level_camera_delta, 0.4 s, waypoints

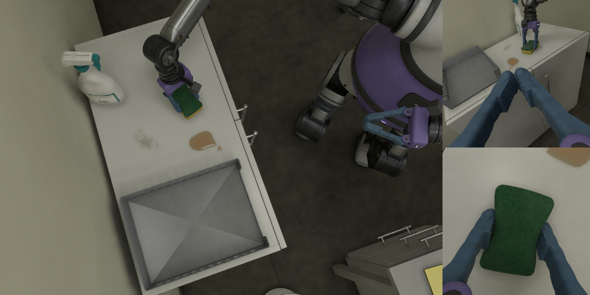R -103 1020 373, 22 94 -27, -78 0 -63, 48. L 350 808 241, -96 21 18, 18 0 98, 0. Camera 1046, 0 98 22, 100 0 0

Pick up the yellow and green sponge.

R506482494500502500499 L500500500
